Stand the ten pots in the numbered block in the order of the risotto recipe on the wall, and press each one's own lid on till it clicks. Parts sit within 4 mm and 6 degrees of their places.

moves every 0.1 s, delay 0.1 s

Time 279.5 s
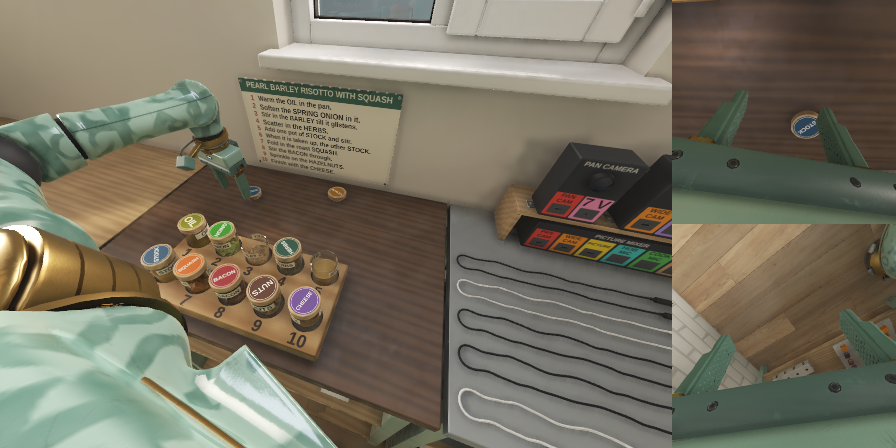C546 R603650120500600500423500564110e584525123 L435601378505600506418501557072e392543318 E540545

L497515548498506503500
L498514537499504502500
L498512523501502502500
L498507511
hold
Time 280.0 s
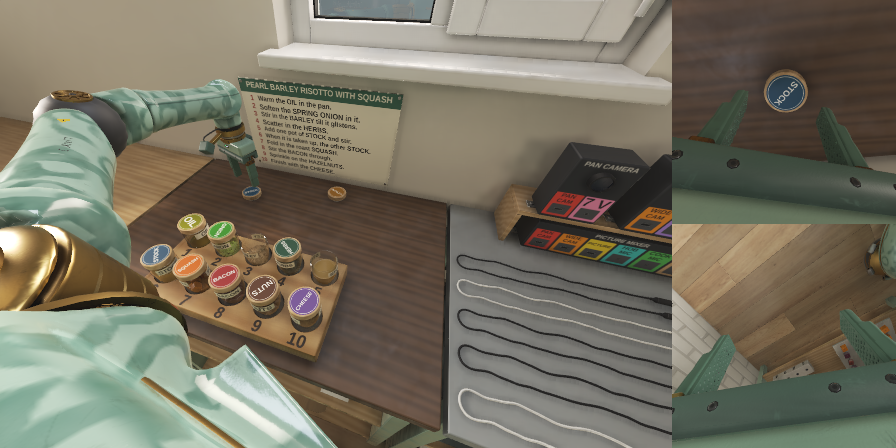C546 R603650120500600500423500564110e584525123 L434609402501600499424501565072e412539334 E540545

hold
L500501500500500500500
hold
L500500500
L500500500
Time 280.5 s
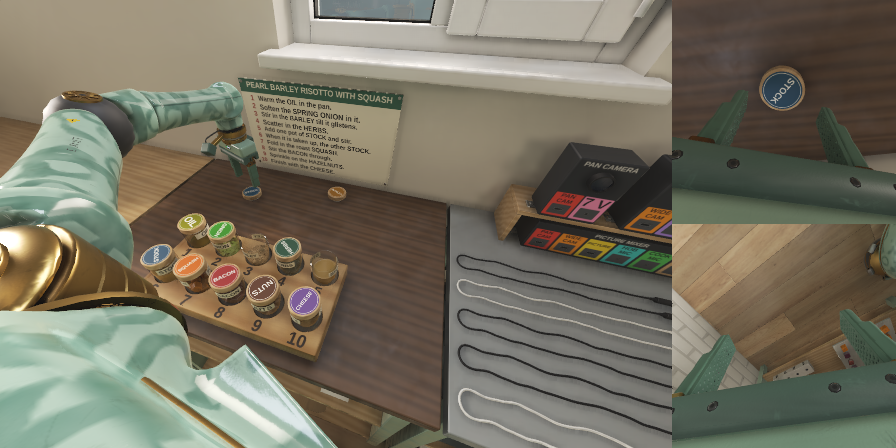C546 R603650120500600500423500564110e584525123 L434610403500600500424500565072e413539335 E540545

L500505499
L501512499
L502518500e506503504
L501521500500500501500e508503505
L500519500
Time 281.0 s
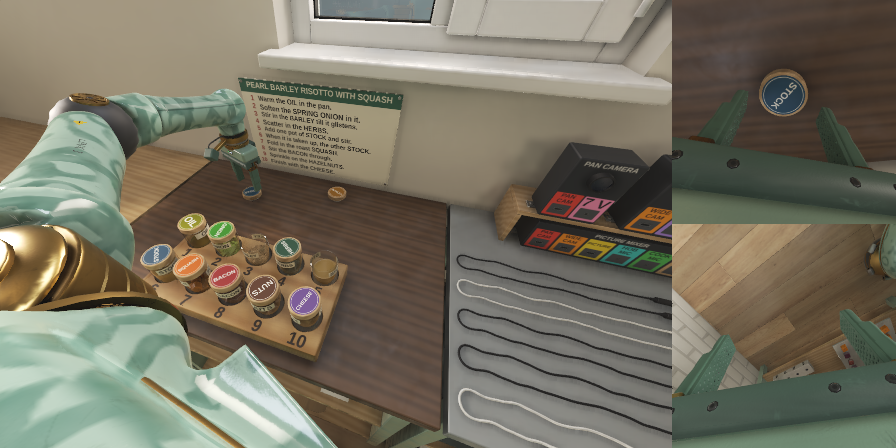C546 R603650120500600500423500564110e584525123 L435615402500600500424500565072e415540336 E540545

L500515500
L500509500
L500504500
hold
hold
